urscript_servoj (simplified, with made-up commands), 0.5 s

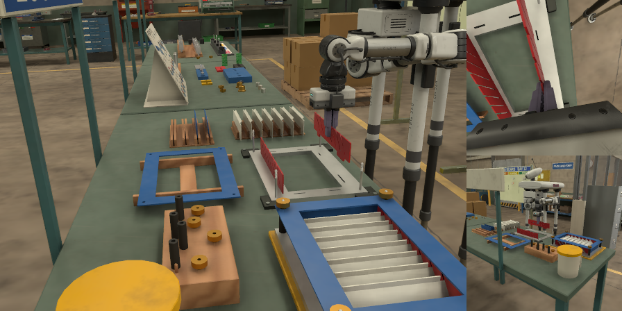R joints -114 103 83 111 75 92 92, 490 379 113, 0 0 -100, -100 0 0, 3. Torso joints 688. Base. Camera 881 1482 488, -10 -93 -36, -99 12 -3
servoj([-1.9842, 1.7960, 1.4503, 1.9365, 1.3161, 1.5997, 1.5977])
rq_move(249)
set_torso([0.688])
set_base([0.000, 0.000, 0.0000])

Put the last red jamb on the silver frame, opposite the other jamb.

servoj([-1.9911, 1.7504, 1.5287, 1.9604, 1.3901, 1.5419, 1.5969])
rq_move(255)
set_base([0.000, 0.000, 0.0001])
